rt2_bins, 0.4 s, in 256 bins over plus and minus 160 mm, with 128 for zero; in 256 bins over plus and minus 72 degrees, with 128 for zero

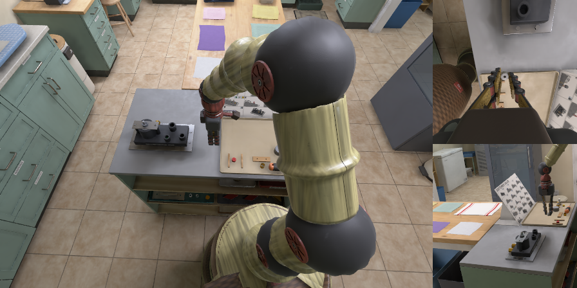R 487 26 124, -1 -1 -100, 93 -36 -1, 17. Camera 41 170 862, 49 -17 -86, -32 -95 0

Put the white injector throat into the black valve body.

0 192 186 137 128 128 128 228
